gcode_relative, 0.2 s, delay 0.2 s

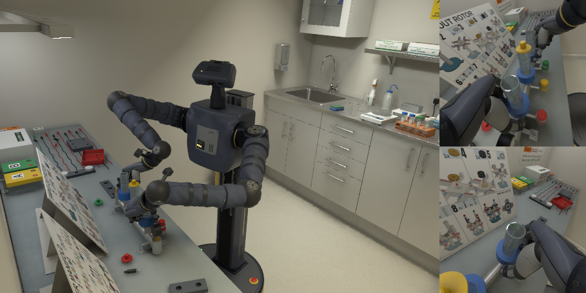R 500 -84 106, 41 4 -91, 10 -99 0, 43, tips 15 7 124, 15 87 125, 6 43 74, -10 41 66, -22 39 59. L 569 112 106, -38 -14 -91, -34 94 0, 43, tips 15 -7 124, 15 -86 125, 7 -44 74, -10 -41 66, -21 -39 60. Base. Camera 1217 929 793, -73 -57 -38, -63 78 4

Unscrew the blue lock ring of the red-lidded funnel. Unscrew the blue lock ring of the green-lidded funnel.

T1 G91 G1 X-0.4 Y0.1 Z-0.2 A0.0 B-0.2 C-2.2 S32.9
T1 M100 (thumb) 0.0 0.4 0.0
T1 M100 (index) 0.0 -2.6 0.0
T2 G91 G1 X-0.2 Y-0.4 Z0.1 A0.1 B0.1 C-1.9 S34.1
T2 M100 (thumb) 0.1 -3.1 0.0
T2 M100 (index) 0.4 -1.8 0.0
